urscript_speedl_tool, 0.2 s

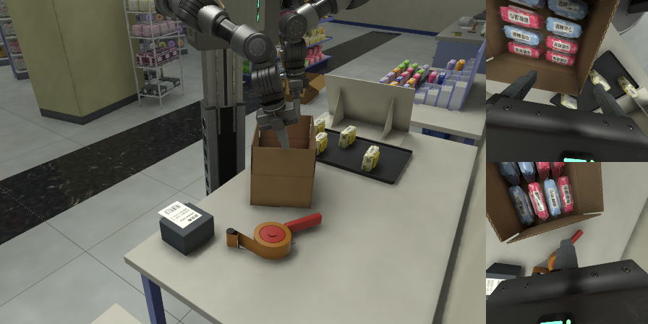R 127 453 905, 30 95 10, 95 -29 -12, 0. L 200 442 1171, 14 99 -2, 13 0 99, 110. Base. Camera 1494, 0 49 87, 100 0 0

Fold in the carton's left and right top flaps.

speedl(in_tool([0.009, -0.013, 0.055, 0.00, 0.00, 0.00]), a=5) # right
rq_move(254) # right
speedl(in_tool([-0.004, 0.002, 0.067, 0.00, 0.00, 0.00]), a=5) # left
rq_move(0) # left
set_base([0.000, 0.000, 0.00])
